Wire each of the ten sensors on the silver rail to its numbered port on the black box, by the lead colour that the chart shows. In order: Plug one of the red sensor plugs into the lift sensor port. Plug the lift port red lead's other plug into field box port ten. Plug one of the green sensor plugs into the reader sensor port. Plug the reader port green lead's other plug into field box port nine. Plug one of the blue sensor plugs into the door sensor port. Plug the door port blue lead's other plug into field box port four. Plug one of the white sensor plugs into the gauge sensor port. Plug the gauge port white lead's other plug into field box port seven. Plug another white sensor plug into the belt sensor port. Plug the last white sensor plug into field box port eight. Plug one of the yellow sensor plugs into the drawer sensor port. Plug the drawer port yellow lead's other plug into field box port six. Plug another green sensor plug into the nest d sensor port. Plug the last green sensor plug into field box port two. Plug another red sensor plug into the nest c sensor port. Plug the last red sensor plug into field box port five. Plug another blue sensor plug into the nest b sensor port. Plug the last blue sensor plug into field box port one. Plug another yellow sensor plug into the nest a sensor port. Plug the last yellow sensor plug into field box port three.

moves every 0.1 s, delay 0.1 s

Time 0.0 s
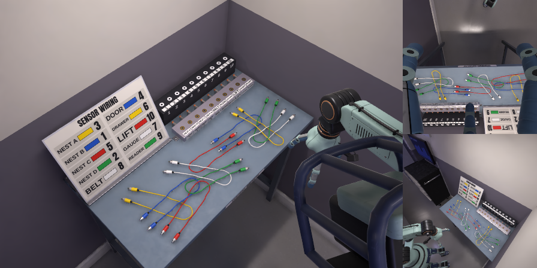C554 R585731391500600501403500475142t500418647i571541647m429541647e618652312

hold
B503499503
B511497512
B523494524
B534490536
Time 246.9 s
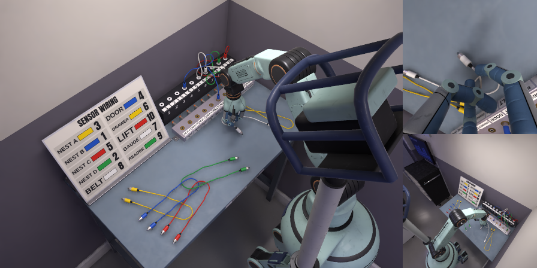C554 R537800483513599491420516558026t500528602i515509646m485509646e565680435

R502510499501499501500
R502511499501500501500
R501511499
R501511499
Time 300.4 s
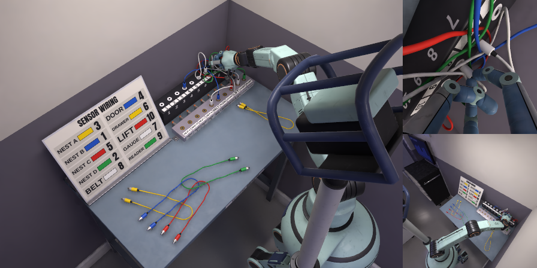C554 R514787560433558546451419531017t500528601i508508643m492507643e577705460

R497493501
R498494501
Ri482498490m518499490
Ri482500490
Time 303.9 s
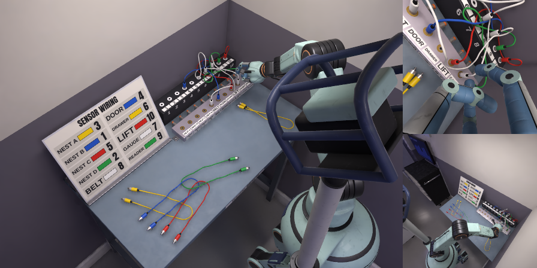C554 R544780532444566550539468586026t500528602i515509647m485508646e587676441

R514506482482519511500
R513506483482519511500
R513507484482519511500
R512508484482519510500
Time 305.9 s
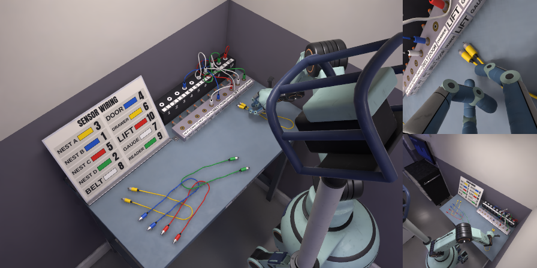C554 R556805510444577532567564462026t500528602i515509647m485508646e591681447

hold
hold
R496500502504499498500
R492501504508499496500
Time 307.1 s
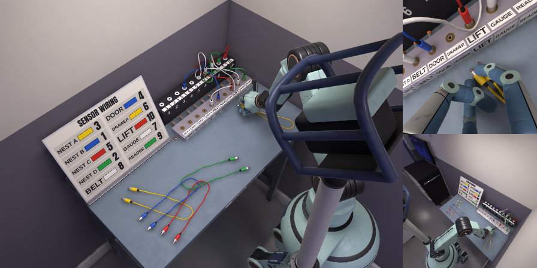C554 R544807516456570557580559490026t500528602i515509647m485508646e579683446

R498508501
R499506500
R500503500
hold
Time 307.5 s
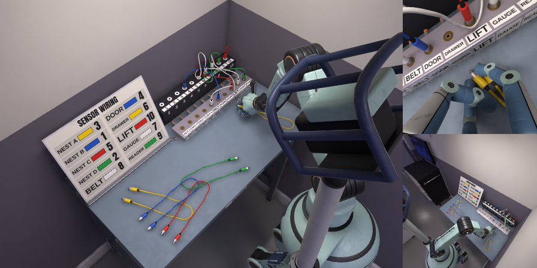C554 R543810516456569557580559491026t500528602i515509647m485508646e578686448

Rm500501500
Rm501501501
Rm501502501
Ri495497500m502501501
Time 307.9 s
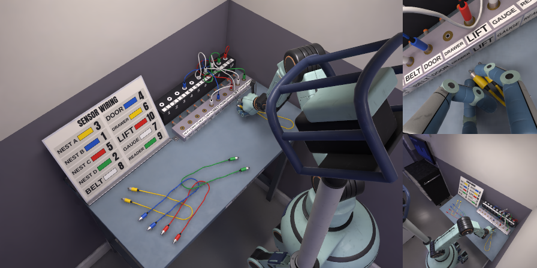C554 R543810516456569557580559491026t500528602i515509647m485508647e578686448

Rm509496500
hold
Rm507495499
Rm502498498
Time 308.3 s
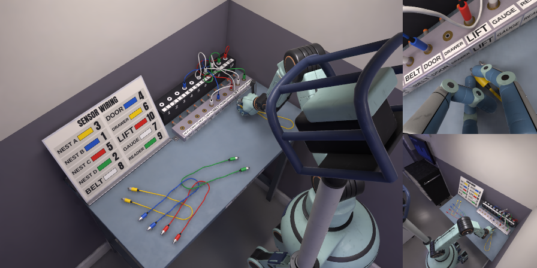C554 R543810516456569557580559491019t500528602i511506647m491506648e578686448

Ri497499498m499499497
Ri496499497m496502498
Ri495500497m495503499
Rm495504500
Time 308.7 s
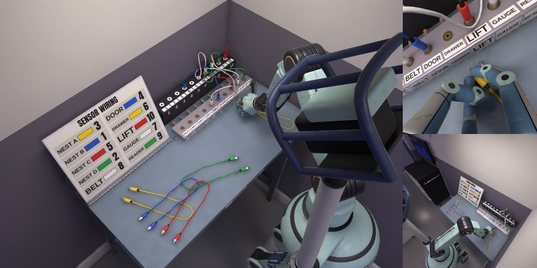C554 R543810516456569557580559491017t500528602i510505646m491504645e578686448

Ri497502500m498502501
Ri500502502m501500501
Rt500500498i502503503m503499501
Ri504503504
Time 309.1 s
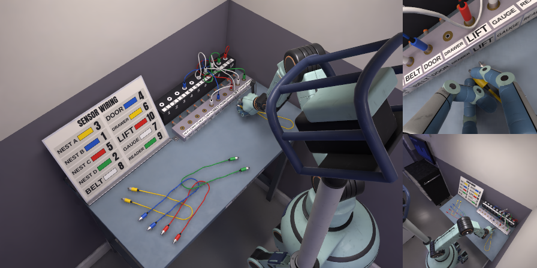C554 R543810516456569557580559491020t500528602i508506646m487507646e578686448

Ri505502503
Ri504500501m501499500
Ri502498498
Rt500500501i498498497
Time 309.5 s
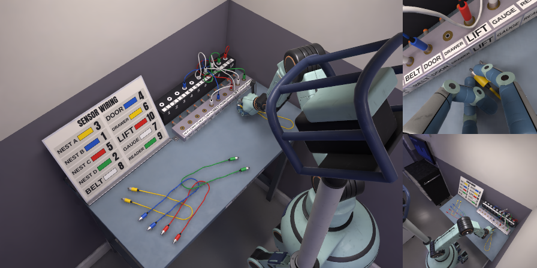C554 R543810516456569557580559491021t500528600i513508649m489506646e578686448

Rt500500502
Ri497500499
hold
R501501501i499500500
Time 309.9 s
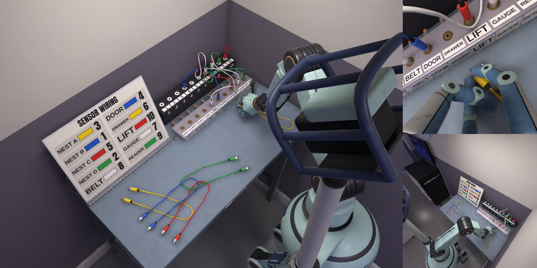C554 R543810516456569557580559491019t500528602i511506646m489506646e578686448

R501503502t500500498
R501502502
Ri499500500m502501500
Ri498501501
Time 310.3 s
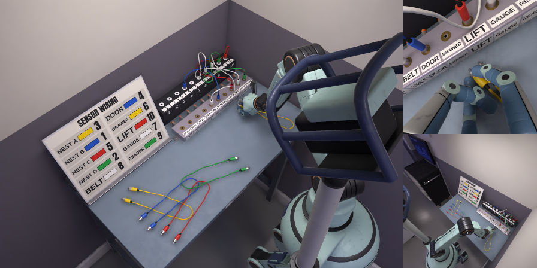C554 R544810517456569557580559491019t500528601i511505647m489505646e578687449

Rt500500501m503503501
Ri496501500
R499501498500498499500t500500502i496501499m503503500
R498501495500494499500i495501497
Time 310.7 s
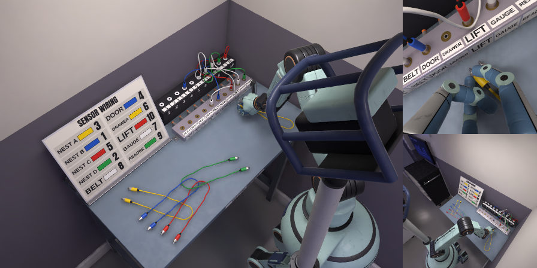C554 R544810517456569557580559491019t500528601i511506648m490506648e578687448

R497501492500489500500
R496501488500485501500i498500498m499498498
R497501486500483500500t500500498i497500498m499496497
R498501486500483500500i496499498m498494497
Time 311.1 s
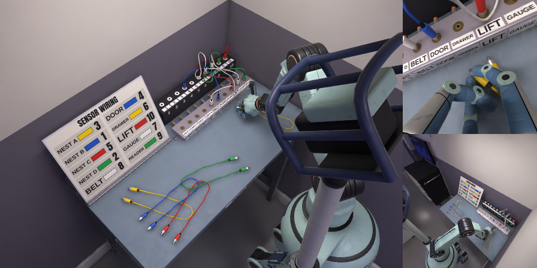C554 R542810513448569551581558503020t500528603i511506647m490508647e580687449

R498501488499485500500i495500498m499496498
R499500491499489501500m500499500
R500500495500494501500i496502500m501503501
R500501499500498500500t500500501i497503501m503506503
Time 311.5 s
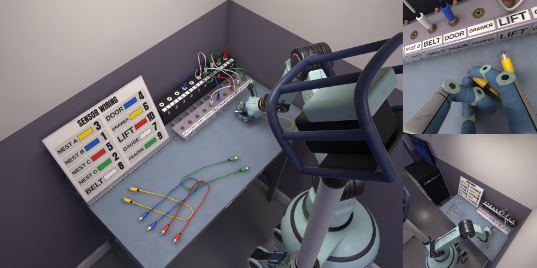C554 R541811508439569539579558520018t500528601i509505646m488502645e583687450

R500501500i498503502m507508502
Rt500500502i498504502m509508502
Ri502505501m502508501
Ri503506499m497508500
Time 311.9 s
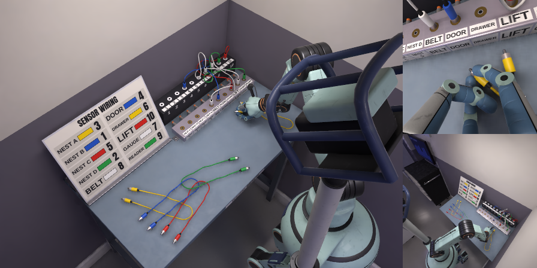C554 R541810507438569538578558522020t500528602i511506648m491507648e583687451

Rt500500498i506507499m493507499
Ri505507498m491503499
Ri502503498m489499499
Ri498497499m485498501
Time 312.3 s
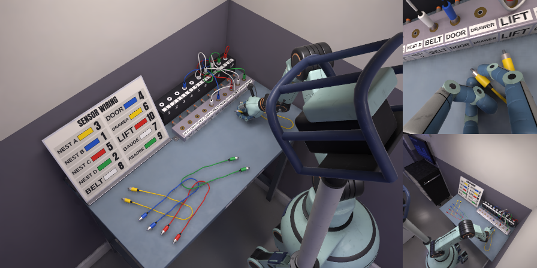C554 R541810507438569537578558521026t500528601i517513647m490509645e583687451

Ri497495500m482498503
Rt500500501i497495501m484501505
Rm493503504
Rt500500501i498498500m503508503
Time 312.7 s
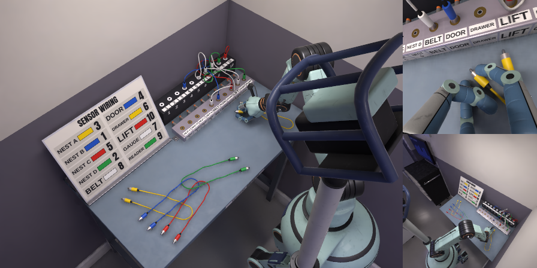C554 R542810507438569537578558522029t500529601i515509647m479502646e583687450

Rt500500501m511511502
Rm513510501
Rm513510501
Rm507509500
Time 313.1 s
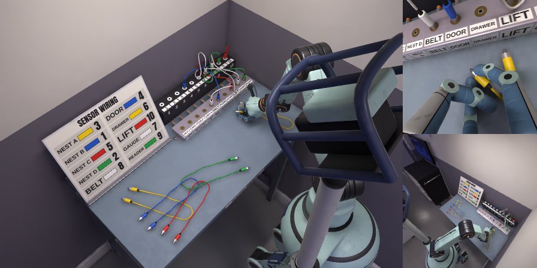C554 R541810507438569537578558521023t500529602i514508647m489508647e583687450

Rm500507500
R500499501i497500499m491503499
R500496501i494500499m487496500
R502493501498500501500i493500499m484492499
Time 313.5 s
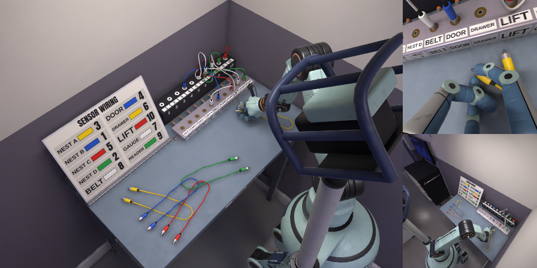C554 R541810507438569537578558521024t500529602i514508647m491512646e583687450

R507492501492500501500i499500500m487491499
R513494501487500501500i503500500m499498500
R516495502484500502500i505501500m505503501
R516495502483500502500
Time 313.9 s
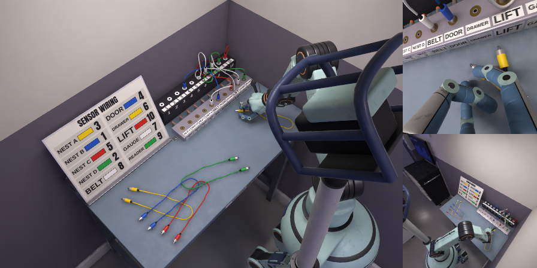C554 R545807508437573528577562513027t500529602i512508647m479505646e586685450

R516495501484499501500m504503500
R515496501485499501500m502501500
R513497500487500501500
R510498500490500500500
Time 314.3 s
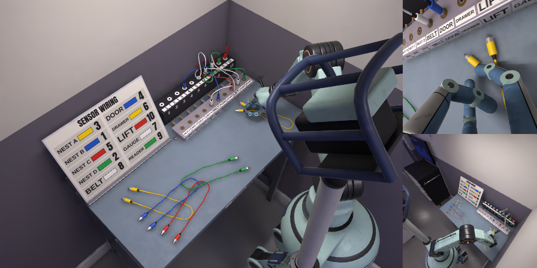C554 R551805508436576512576565500026t500529602i514509647m484509647e592686452

R505499500495500500500
hold
hold
R498503504500498500500
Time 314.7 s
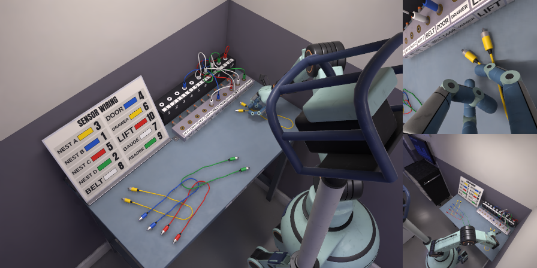C554 R554805507436576505576564494026t500529602i515509647m485508647e593687453

R496506507500496500500
R495508508500495500500
R494508508500496500500
R493509505500497500500
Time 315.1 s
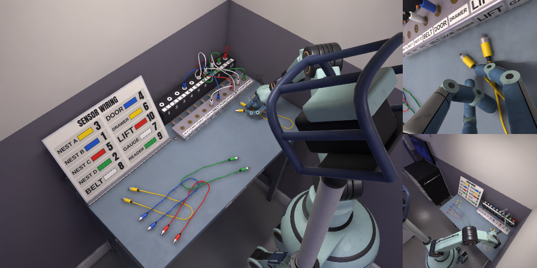C554 R553807510436577502576564498026t500529602i515509647m485508647e593690455

R492509502
R494509500
R497507500
R499507501i501500500
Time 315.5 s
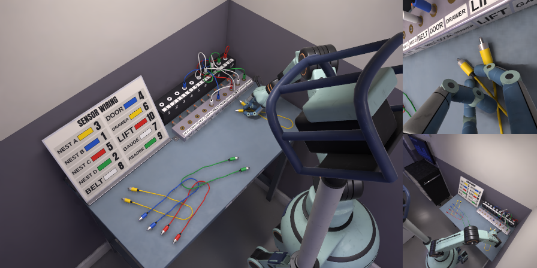C554 R550811511436577500577564500025t500529602i514508646m485508647e591694458

R499507501i503502501
R499506500i505504502m500504501
R499505500i507508504m500508502
Ri509512505m499513503
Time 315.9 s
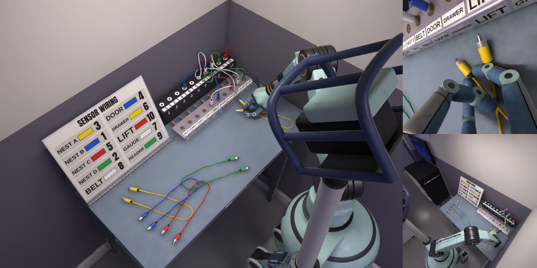C554 R550812511436576500576564500022t500529602i513505645m486505645e591695459

Ri510515505m498516503
Rt500500499i510517505m497519504
Ri511518505m495521504
Ri486496495m516497494
